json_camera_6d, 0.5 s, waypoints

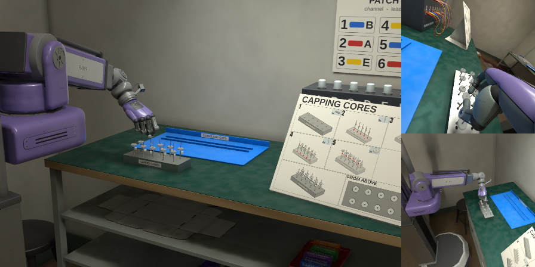R -170 12 1714, 20 93 30, 63 12 -77, 0, tips 18 33 104, 19 61 104, 7 33 70, -8 28 64, -17 31 57. Base. Camera 1341, 0 -97 -26
{"arm": {"position": [-0.170, 0.012, 1.714], "rotation": [0.751, -0.345, 0.563, 0.629, 0.117, -0.768], "gripper": 0.000, "thumb": [0.018, 0.033, 0.104], "index": [0.019, 0.061, 0.104], "middle": [0.007, 0.033, 0.070], "ring": [-0.008, 0.028, 0.064], "little": [-0.017, 0.031, 0.057]}, "base": [0.000, 0.000, 0.000]}

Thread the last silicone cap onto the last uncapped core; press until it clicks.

{"arm": {"position": [-0.171, 0.016, 1.715], "rotation": [0.751, -0.345, 0.563, 0.629, 0.117, -0.768], "gripper": 0.000, "thumb": [0.017, 0.037, 0.101], "index": [0.020, 0.056, 0.102], "middle": [0.007, 0.033, 0.070], "ring": [-0.008, 0.029, 0.063], "little": [-0.017, 0.031, 0.057]}, "base": [0.000, 0.000, 0.000]}
